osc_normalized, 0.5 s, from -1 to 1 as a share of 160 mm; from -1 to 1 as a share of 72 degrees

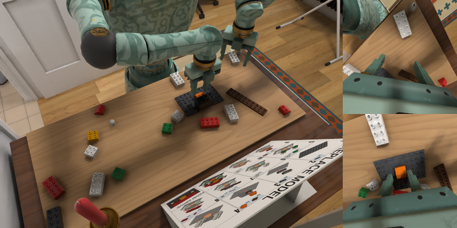R 452 -21 851, 0 0 -100, 2 100 0, 39. L 404 161 873, 0 1 -100, 80 60 0, 78. Base. Camera 871 -371 1470, -50 28 -82, 49 87 0

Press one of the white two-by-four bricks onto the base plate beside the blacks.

[-0.179, -0.148, 0.137, -0.001, -0.002, -0.491, -0.46, -0.159, -0.031, -0.042, -0.001, 0.007, -0.547, -0.42, 0.000, 0.000, 0.000]
